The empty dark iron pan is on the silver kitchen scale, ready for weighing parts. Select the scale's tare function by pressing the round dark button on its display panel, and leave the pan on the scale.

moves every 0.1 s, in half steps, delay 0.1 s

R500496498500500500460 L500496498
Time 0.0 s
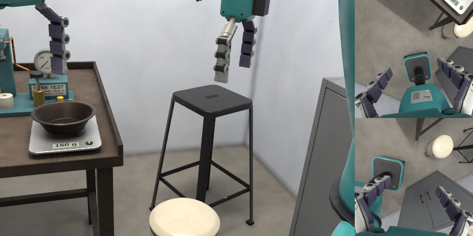C523 R533552426500600500548500588116e577440346 L453543371500600500548500588116e515445293

R486498503500500500460
R463502509500500500460
R434508521500500500460
R406514531500500500460
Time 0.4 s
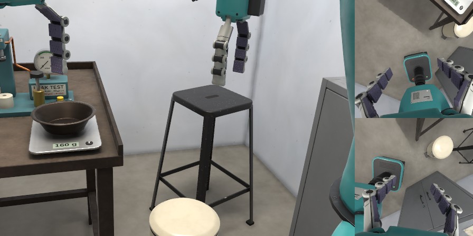C523 R528552428500600500548500588074e575440350 L453543371500600500548500588116e515445293

R385518540500500500460
R373522543500500500460
R366526545502500502463 L502498496
R366530545
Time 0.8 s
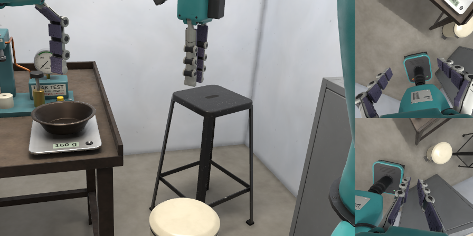C523 R509556435501600499548500588009e564442363 L453543372500600500548500588116e515445293

R366536545
R368540545
R368546545
R370552545
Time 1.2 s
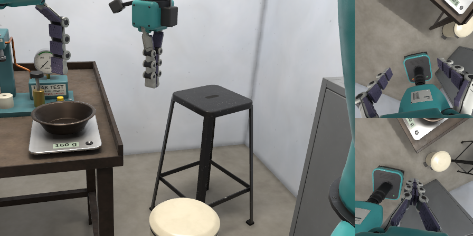C523 R487563442500600500548500588000e549450376 L453543371500600500548500588116e515445293

R375560543
R379566541
R389572536
R403574533
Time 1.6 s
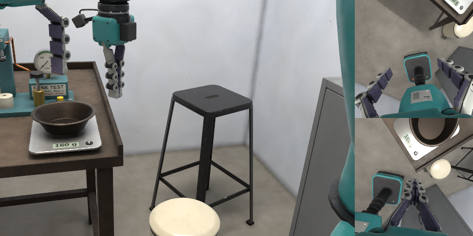C523 R467574449500600500548500588000e534462386 L453543371500600500548500588116e515445292

R422570526
R440560520
R459546513
R473532506
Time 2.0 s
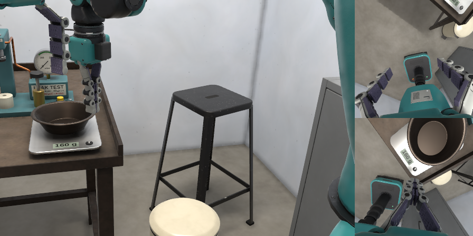C523 R456585454500600500548500588000e525473392 L453543372500600500548500588116e515445292

R486518503
hold
hold
hold
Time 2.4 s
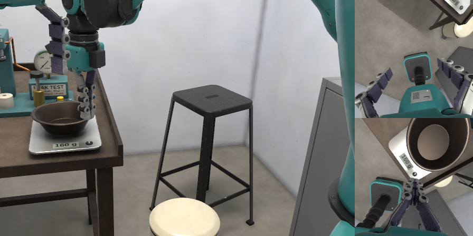C523 R454588454500600500548500588000e524476393 L453543371500600500548500588116e515445292

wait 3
R502492496
hold
hold
R500494496
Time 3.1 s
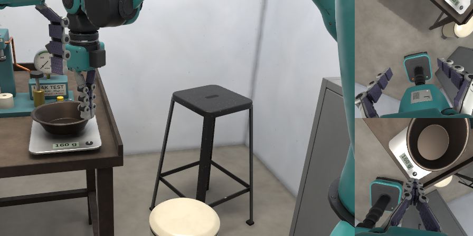C523 R454587454500600500548500588000e524475393 L453543371500600500548500588116e515445292

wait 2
R498512498
R496530500
R496552502500500498500
R496562502
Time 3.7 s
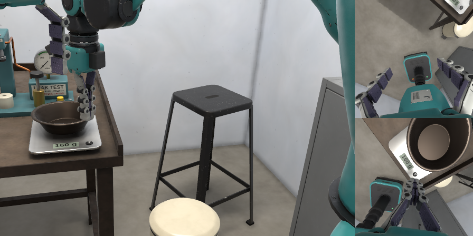C523 R453590454500600500548500588000e522478394 L453543371500600500548500588116e515445292

R498564500
R500558498
R502548498
R502536498
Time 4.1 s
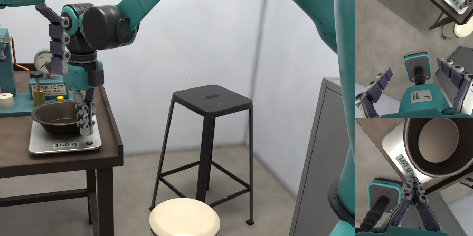C523 R453601454501600500548500588000e519484396 L453543371500600500548500588116e515445292

R500526498
R500516498
R500508498
hold
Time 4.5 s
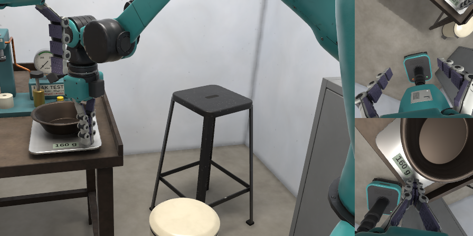C523 R453605454501600500548500588000e518486397 L453543371500600500548500588116e515445292

hold
R500482498
R500456498
R500420498
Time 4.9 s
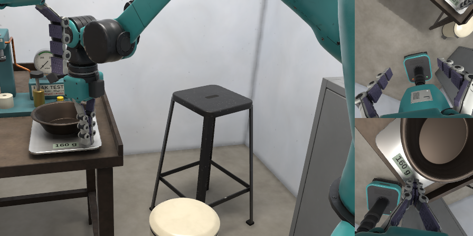C523 R453604454501600500548500588000e519485397 L453543371500600500548500588116e515445293

R502390494500500500540
R505372486500500500540
R508366478500500500540
R510376467500500500540
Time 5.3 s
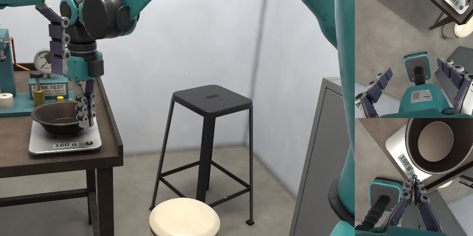C523 R453588454501600500548500588024e524475392 L453543371500600500548500588116e515445292

R513392457500500500540
R513416453500500500540
R513440457500500500540
R508464469500500500529
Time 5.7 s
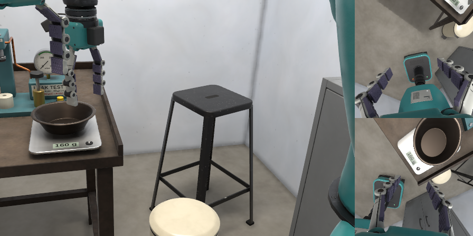C523 R455571448501600500548500588099e529465385 L453543371500600500548500588116e515445293

hold
hold
hold
hold
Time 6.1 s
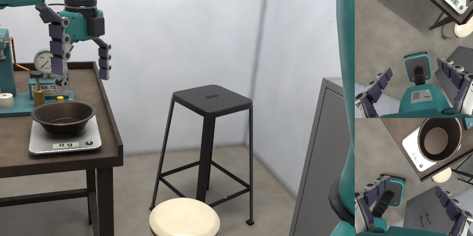C523 R456569445501600500548500588116e530463384 L453543371500600500548500588116e515445293

hold
hold
hold
hold
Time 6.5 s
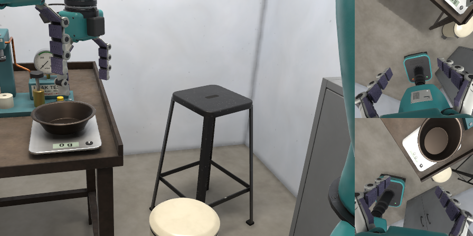C523 R456569445501600500548500588116e530463384 L453543371500600500548500588116e515445293

hold
hold
hold
hold
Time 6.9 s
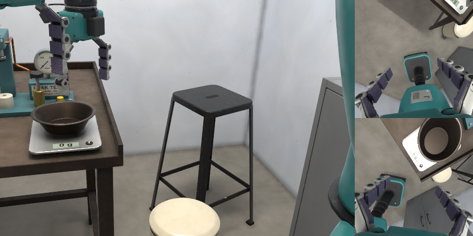C523 R456569445501600500548500588116e530463384 L453543371500600500548500588116e515445293

done
